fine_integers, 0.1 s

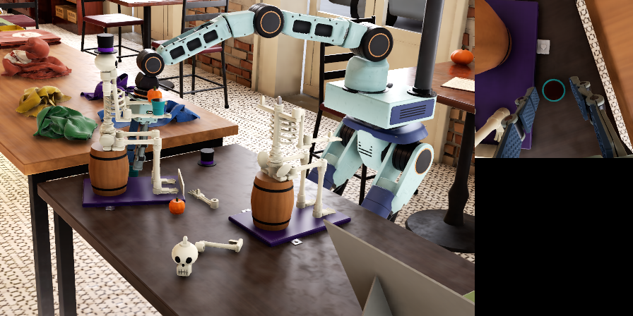R 744 -189 51, 18 -2 -98, -10 -99 0, 54. Base. Camera 1569 1392 741, -56 -75 -36, -81 59 4
74422,-18942,5122,31103,-1625,2817,5360,0,0,0

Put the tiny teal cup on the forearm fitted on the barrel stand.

74621,-18957,4339,31099,-1622,2842,5361,5,2,0
